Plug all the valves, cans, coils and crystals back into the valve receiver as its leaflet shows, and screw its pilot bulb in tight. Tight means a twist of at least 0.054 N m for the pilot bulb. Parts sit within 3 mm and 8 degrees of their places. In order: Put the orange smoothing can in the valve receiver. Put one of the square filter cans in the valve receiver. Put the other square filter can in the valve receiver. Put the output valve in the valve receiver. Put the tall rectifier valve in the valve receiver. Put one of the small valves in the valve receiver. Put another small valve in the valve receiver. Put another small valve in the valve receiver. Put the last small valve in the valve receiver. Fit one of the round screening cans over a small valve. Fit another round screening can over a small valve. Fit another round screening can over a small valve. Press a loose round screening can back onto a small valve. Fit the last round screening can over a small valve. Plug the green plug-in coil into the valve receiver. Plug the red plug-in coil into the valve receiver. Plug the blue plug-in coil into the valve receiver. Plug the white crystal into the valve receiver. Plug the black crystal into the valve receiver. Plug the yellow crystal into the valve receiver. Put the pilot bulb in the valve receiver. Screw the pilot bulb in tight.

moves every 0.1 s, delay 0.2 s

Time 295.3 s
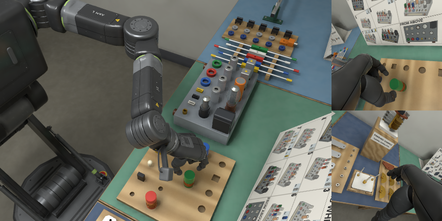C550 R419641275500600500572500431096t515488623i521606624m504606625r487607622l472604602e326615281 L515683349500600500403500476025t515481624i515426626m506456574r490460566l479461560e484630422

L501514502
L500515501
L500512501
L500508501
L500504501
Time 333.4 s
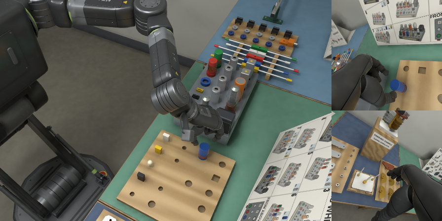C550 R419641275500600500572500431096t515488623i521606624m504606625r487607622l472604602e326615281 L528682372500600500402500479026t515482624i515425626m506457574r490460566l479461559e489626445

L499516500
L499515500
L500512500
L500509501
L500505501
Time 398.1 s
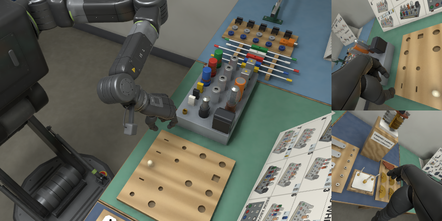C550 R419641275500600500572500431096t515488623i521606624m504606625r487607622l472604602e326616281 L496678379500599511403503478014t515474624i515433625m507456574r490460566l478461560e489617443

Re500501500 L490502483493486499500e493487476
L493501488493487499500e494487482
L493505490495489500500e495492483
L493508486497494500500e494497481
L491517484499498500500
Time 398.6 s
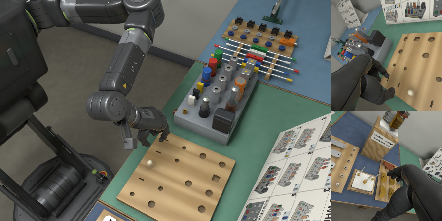C550 R419641275500600500572500431096t515488623i521606624m504606625r487607622l472604602e326615281 L491679369500600501410501456014t515474624i515433625m507456574r490460566l478461560e486610431

L492522487
L495520493
L498517499
L499513501
hold
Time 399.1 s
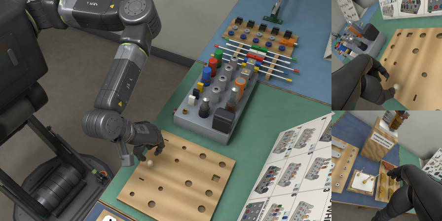C550 R419641275500600500572500431096t515488623i521606624m504606625r487607622l472604602e326615281 L488688363500600501411500454014t515474624i515433625m507456574r490460566l478461560e484615424

L499502501
hold
L499499501
hold
L500501501
L500506502
L500511502
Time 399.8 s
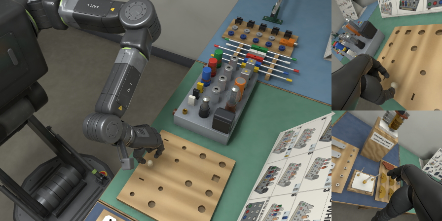C550 R419641275500600500572500431096t515488623i521606624m504606625r487607622l472604602e326615281 L488691363500600500411500455014t515474624i515433625m507456574r490460566l478461560e484616424

L499514503
L499514503
L499512503
L500508502e499502498
L500504502
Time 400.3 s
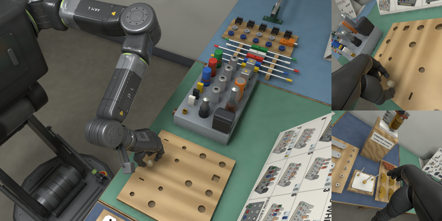C550 R419641275500600500572500431096t515488623i521606624m504606625r487607622l472604602e326615281 L488697364500600501411500455014t515474624i515433625m507456574r490460566l478461560e484620423

hold
hold
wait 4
L500498502
hold
hold
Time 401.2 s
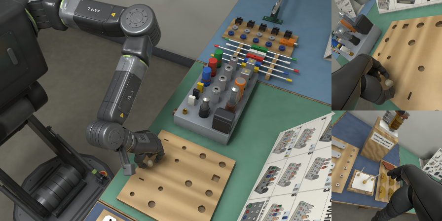C550 R419641275500600500572500431096t515488623i521606624m504606625r487607622l472604602e326615281 L488698364500600500411500455014t515474624i515433625m507456574r490460566l478461560e484620423

hold
L500500501t500498500i500502500
L500501500t500496500i500505500
Lt500496500
Lt500496500i500505500
Lt500497500i500505500
Lt500497500i500505500
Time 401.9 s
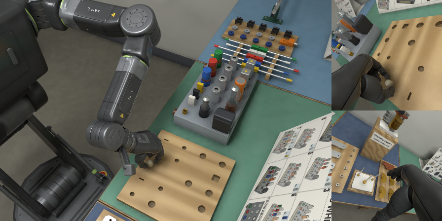C550 R419641275500600500572500431096t515488623i521606624m504606625r487607622l472604602e326615281 L488699364500600501411500455008t515470624i515437625m507456574r490460566l478461560e484620423

Lt500497500i501505500
Lt500501500i500502500
Lt500496499i501505498m500500499r500500499l501500499
Lt501492497i502509496m500500497r500500497l501500497
Lt501489497i502509496
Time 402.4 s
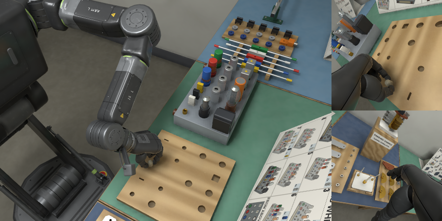C550 R419641275500600500572500431096t515488623i521606624m504606625r487607622l472604602e326615281 L488698364500600500411500455005t515469624i516441626m507456574r490460566l478461560e484620423

Lt501489497i501509497m500500497r500500497
Lm500500497r500500497l501499497
Lm500500497
Lm500500497r500500497
L499497501m500500497r500499497l500500498
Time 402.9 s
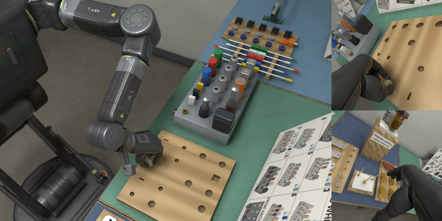C550 R419641275500600500572500431096t515488623i521606624m504606625r487607622l472604602e326615281 L488698364500600500411500455003t515467624i516442625m507456570r490460562l479461556e484620423

L499495502
L499492502m500500497r500499497l500500498
L500489502
L499485501m500500497r500499498l500499499
L499482501
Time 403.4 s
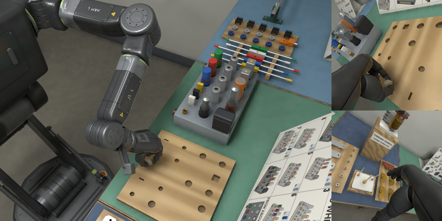C550 R419641275500600500572500431096t515488623i521606624m504606625r487607622l472604602e326615281 L488697364500600501411500454003t515467624i516442625m507456566r490459558l479460553e484619423

L499479501
L500477502m500499499r499499499l500499499
L502475506
L505474511e502482512
L510476518
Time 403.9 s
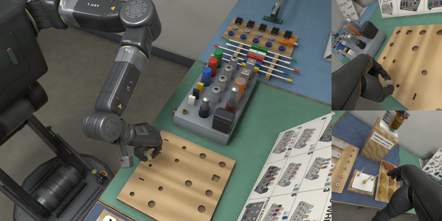C550 R419641275500600500572500431096t515488623i521606624m504606625r487607622l472604602e326615281 L488687364500600500411500455003t515467624i516442625m507455563r490458556l478459551e484614426

L515482525
L519489531
L521495534
L521498535
L521499535e504497536
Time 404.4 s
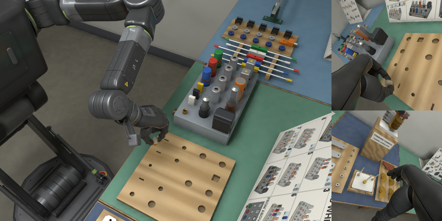C550 R419641276500600500572500431096t515488623i521606624m504606625r487607622l472604602e326615281 L494679374500600500411500455003t515467624i516442625m507455563r490458556l478458551e487609439

L521498534e502496534
L520498533e501498534
L520498532e500500533
L519497531e498498531
L516498528
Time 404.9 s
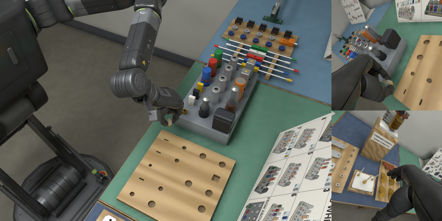C550 R419641275500600500572500431096t515488623i521606624m504606625r487607622l472604602e326615281 L504678391500600500411500455003t515467624i516442625m507455563r490458556l478458551e488608456

L514498526
L512497522
L511498520
L509501516
L507504512
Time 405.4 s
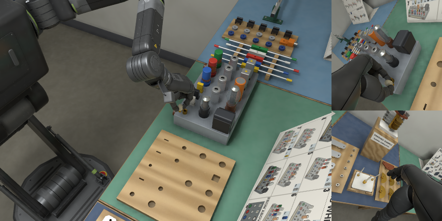C550 R419641276500600500572500431096t515488623i521606624m504606625r487607622l472604602e326616281 L512678403500600500411500455003t515467624i516442625m507455563r490458556l478458551e487608469

L504507507
L502507504
L501505502
L500502501
hold
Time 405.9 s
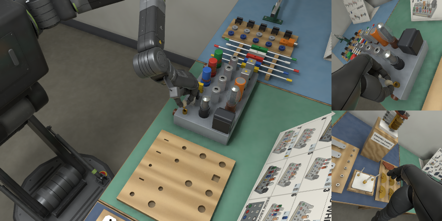C550 R419641276500600500572500431096t515488623i521606624m504606625r487607622l472604602e326616281 L515680407500600500411500455003t515467624i516442625m507455563r490458556l478458551e487610472

hold
hold
Lt502490497r500499500
hold
hold
L499500500
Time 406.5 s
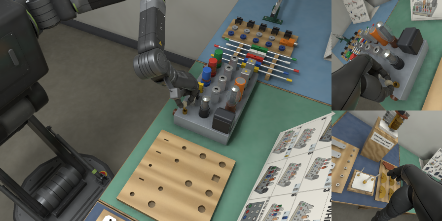C550 R419641276500600500572500431096t515488623i521606624m504606625r487607622l472604602e326616281 L515681407500600500411500455003t515467624i516442625m507455563r490457556l478458551e487610471

hold
hold
L500499501
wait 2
L501500501
L501501501
L502502500
L501502500
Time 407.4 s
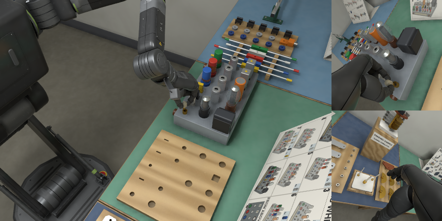C550 R419641276500600500572500431096t515488623i521606624m504606625r487607622l472604602e326616281 L515681407500600500411500455003t516467624i516442625m507455563r490457556l478458551e487610471

L500502500
hold
L499501501
L499501501
hold
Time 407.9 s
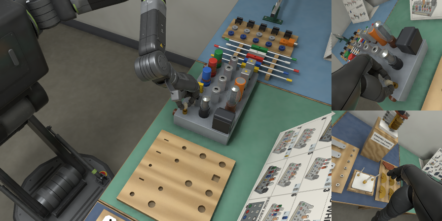C550 R419641276500600500572500431096t515488623i521606624m504606625r487607622l472604602e326616281 L515682407500600500411500454003t516467624i516442625m507455563r490457556l478458551e487611471

L500501500
L500502500
hold
L499502501
hold
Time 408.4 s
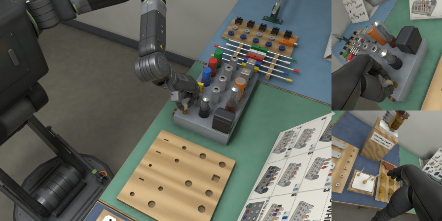C550 R419641276500600500572500431096t515488623i521606624m504606625r487607622l472604602e326616281 L515683407500600500411500454003t516467624i516442625m507455563r490457556l478458551e487611470

L500501501
L500501501
Lt501495499i501506499
L499501501t500497499i500503499m500500501r500500501l500500501
L499502502m500501503r500501502l501501502
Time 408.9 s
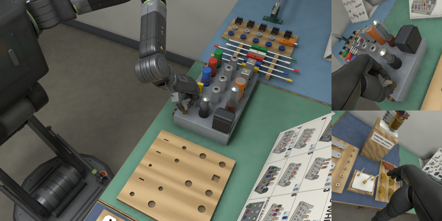C550 R419641276500600500572500431096t515488623i521606624m504606625r487607622l472604602e326616281 L515684407500600500411500455003t516466624i516442625m507455563r490457556l478458551e487612470

L500499501t500495499i501505498
Lt500494499i501507498
L500499501m499500500
Lr500499499l500499499
Lm500499499
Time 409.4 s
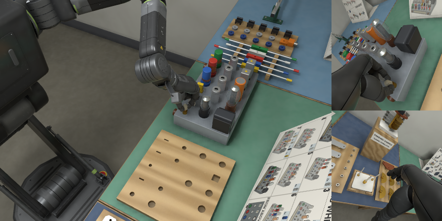C550 R419641276500600500572500431096t515488623i521606624m504606625r487607622l472604602e326616281 L515684407500600500411500455003t516466624i516442625m507455564r490457557l478458552e487612470

hold
Lt501490497i502510497
Lt500497499i500503499m500501502r500500501l500500501
Lt500505500i500495500m499501503r500501502l500501502
Lm499501503r500501503
Li499496500m500500503r500501503l501501502
L499499501t501502500i499498500l501500502
Lm500500502r500500502
Lt501499500i500501500
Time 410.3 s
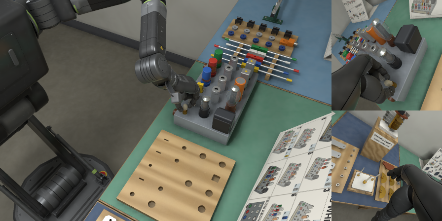C550 R419641276500600500572500431096t515488623i521606624m504606625r487607622l472604602e326616281 L515684407500600500411500455009t516471624i515437625m506456569r490459561l479460555e487612471

Lt501494499i501506499m500500502l500500501
L500499501t500489498i501511498r500500501
Lt500487497i502513497l500500501
Lt498490498r500500501
Lt497490498i502511497
Lm499500501l500500501
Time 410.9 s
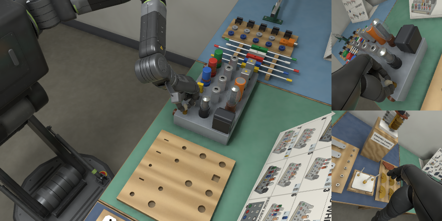C550 R419641276500600500572500431096t515488623i521606624m504606625r487607622l472604602e326616281 L515684407500600500411500455002t517466624i516442625m506456571r490458563l479459556e487612471

Lt497489497i503511496
Lt497488497i504511496
Lt497488497
Lt498487497i503511496r500500501
Lt498487497i501511497
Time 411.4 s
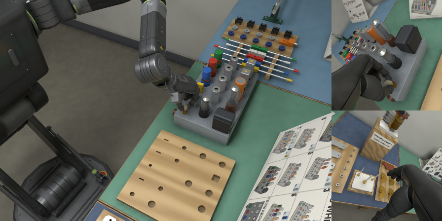C550 R419641276500600500572500431096t515488623i521606624m504606625r487607622l472604602e326616281 L515684407500600500411500455001t513466624i520443625m506456572r490458563l478459557e487612471

Lt499487497i500511497
Lt495498499i503500500
Lt494500500i505498500
Lt495501500i505496500
Lt499503499i500495500
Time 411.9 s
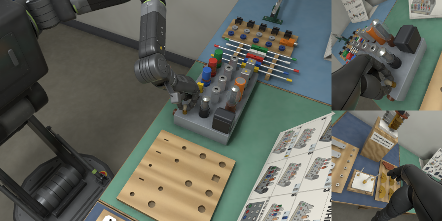C550 R419641275500600500572500431096t515488623i521606624m504606625r487607622l472604602e326616281 L515684406500600500411500455000t506465624i525446625m506456572r490458564l478459557e487612470

Lt507505499i494494500
Lt512506500i489494500
Lt511504500i490496500
Lt507498500i494502500
Lt503492499i499509499
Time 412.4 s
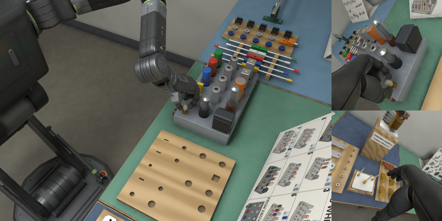C550 R419641276500600500572500431096t515488623i521606624m504606625r487607622l472604602e326616281 L515684407500600500411500454009t514471624i518437625m506456572r490458564l478459557e487612471

Lt501487498i501513498
Lt498489498i502512497
hold
Lt497490497
Lt498489497i503511496
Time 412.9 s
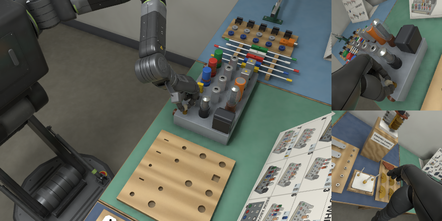C550 R419641276500600500572500431096t515488623i521606624m504606625r487607622l472604602e326616281 L515684407500600500411500455002t516466624i516442626m506456572r490458564l478459557e487612471

Lt497488497
Li503511496
Lt498487497i503511496
Lt499487497i502512496
Lt499487497
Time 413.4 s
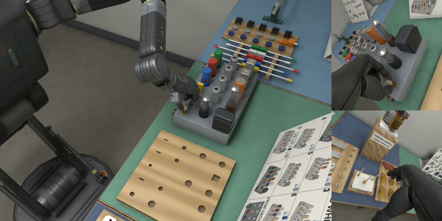C550 R419641275500600500572500431096t515488623i521606624m504606625r487607622l472604602e326616281 L515684407500600500411500455001t512466625i521444625m506456572r490458564l478459557e487612470

Lt495497499i502501500
Lt495499499i504498500
Lt495500499i505497500
Lt498502499i502496500
Lt504505500i496494500
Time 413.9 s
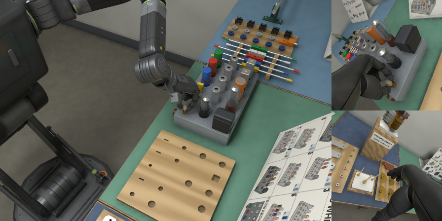C550 R419641275500600500572500431096t515488623i521606624m504606625r487607622l472604602e326616281 L515684407500600501411500454000t505465624i527445625m506456572r490458564l478459557e487612471

Lt510506500i491494500
Lt512505500i489495500
Lt509500500i493500500
Lt504494499i497506499
Lt501489498i500512498
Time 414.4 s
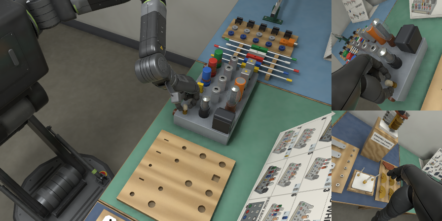C550 R419641276500600500572500431096t515488623i521606624m504606625r487607622l472604602e326616281 L515684407500600500411500454009t516471624i517437625m506456572r490458564l478459557e487612471

Lt500488498i501513498
Lt498490498
Lt498490498i502510497
Lt497489497i503510496
hold
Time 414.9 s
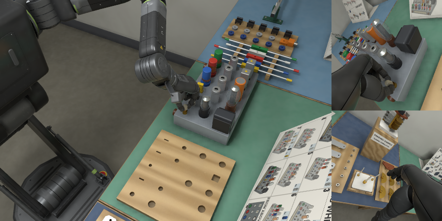C550 R419641276500600500572500431096t515488623i521606624m504606625r487607622l472604602e326616281 L515684407500600500411500455002t516467624i516442626m506456572r490458564l478459557e487612471

Lt497488497i503511496
Lt498487497i503511496
Li503511497
Lt500487498i502511497
Li500511497
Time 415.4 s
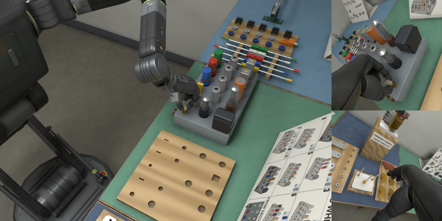C550 R419641275500600500572500431096t515488623i521606624m504606625r487607622l472604602e326616281 L515684407500600500411500455000t511465624i522444625m506456572r490458564l478459557e487612470

Lt495498500i503500500
Lt494500499i505497500
Lt495501499i503496500
Lt501504499i499494500
Lt508506500i493494500
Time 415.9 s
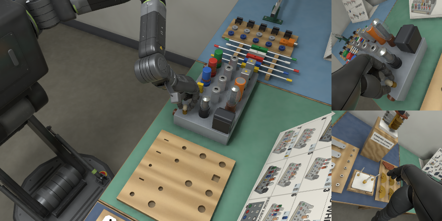C550 R419641276500600500572500431096t515488623i521606624m504606625r487607622l472604602e326616281 L515684407500600501411500454000t504465624i527444625m506456572r490458564l478459557e487612471

Lt512506500i489495500
Lt511502500i491498500
Lt506497499i495503499
Lt502491498i499509498
Lt500487497i501513497
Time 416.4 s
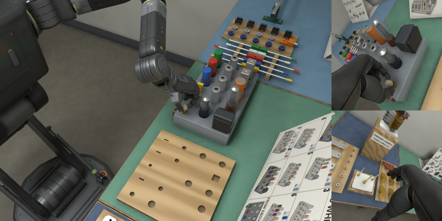C550 R419641276500600500572500431096t515488623i521606624m504606625r487607622l472604602e326616281 L515684407500600500411500454007t517470624i516438625m506456572r490458564l478459557e487612471

Lt498489498
Li502511497
Lt497490498
Lt497489497i503511496
Li504511496
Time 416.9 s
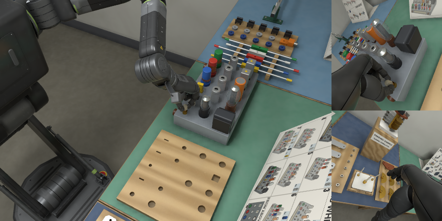C550 R419641276500600500572500431096t515488623i521606624m504606625r487607622l472604602e326616281 L515684407500600500411500455002t515466624i516442625m506456572r490458564l478459557e487612471

Lt498488497
Lt499487497i503511497
Lt499487498i501511497
Lt500487498i501511497
Lt496497500i503501500
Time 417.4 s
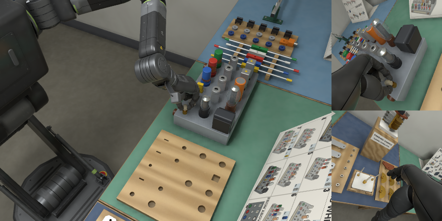C550 R419641276500600500572500431096t515488623i521606624m504606625r487607622l472604602e326616281 L515684407500600500411500455000t510465625i523445625m506456572r490458564l478459557e487612471

Lt495499499i505498500
Lt495501499i504496500
Lt499503499i501495500
L500500501t505505500i494494500
Lt511506500i490494500
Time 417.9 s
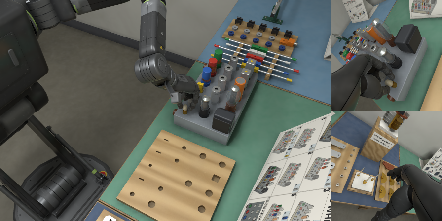C550 R419641276500600500572500431096t515488623i521606624m504606625r487607622l472604602e326616281 L515684407500600501411500454001t504465624i528443625m506456572r490458564l478459557e487612471

Lt512504500i489496500
Lt508499499i493501499
Lt504493499i498507499
Lt501488498i501513498
Lt498489498i502512498
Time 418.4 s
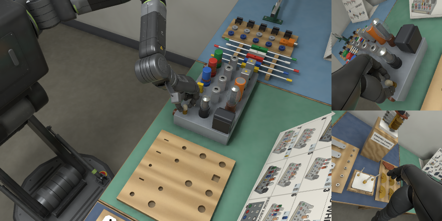C550 R419641276500600500572500431096t515488623i521606624m504606625r487607622l472604602e326616281 L515685407500600500411500454005t517468624i516440625m506456572r490458564l478459557e487612471

Li502511497
Lt497490497
Lt498489497i503511496
Lt498488497
Lt498488497i503511496
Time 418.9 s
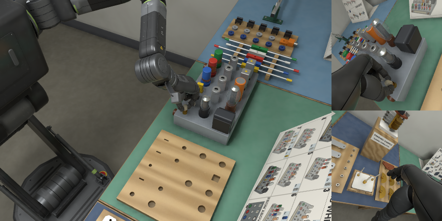C550 R419641276500600500572500431096t515488623i521606624m504606625r487607622l472604602e326616281 L515684407500600500411500455002t515467624i517443626m506456572r490458564l478459557e487612471

Lt498487497i502511496
Lt499487497i502511496
Lt500487497
Lt496496500i503502500
Lt495499499i504500500
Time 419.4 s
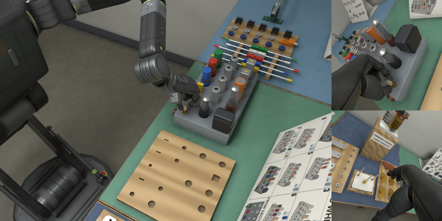C550 R419641275500600500572500431096t515488623i521606624m504606625r487607622l472604602e326616281 L515684407500600500411500455000t510465625i523445625m506456572r490458564l478459557e487612470

Lt494500499i505498500
Lt497502499i502497500
Lt503504500i497494500
Lt509506500i491494500
Lt513505500i489495500
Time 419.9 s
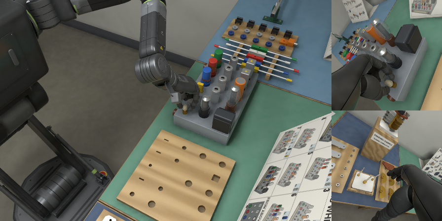C550 R419641276500600500572500431096t515488623i521606624m504606625r487607622l472604602e326616281 L515685407500600500411500454002t504466624i527442625m506456572r490458564l478459557e487612471

Lt510501500i492499500
Lt505496499i496504499
Lt501490498i500510498
Lt500487497i501513497
Lt498489498i502511498
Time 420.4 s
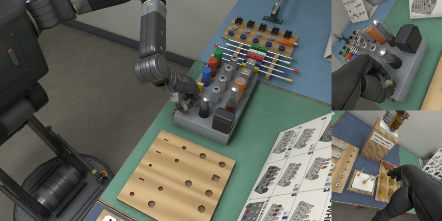C550 R419641276500600500572500431096t515488623i521606624m504606625r487607622l472604602e326616281 L515685407500600500411500455004t517467624i516441625m506456572r490458564l478459557e487612471

Li502511497
Lt498489497
Lt497489497i503511496
Lt497488497i504511496
Lt497487497i504511496
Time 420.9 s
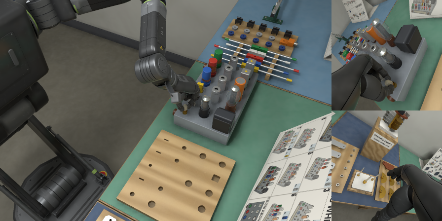C550 R419641276500600500572500431096t515488623i521606624m504606625r487607622l472604602e326616281 L515684407500600500411500455002t515466624i517442626m506456572r490458564l478459557e487612471

Li503511496
Lt500487498i501511497
Li500511497
Lt496498500i502500501
Lt495500499i504497500
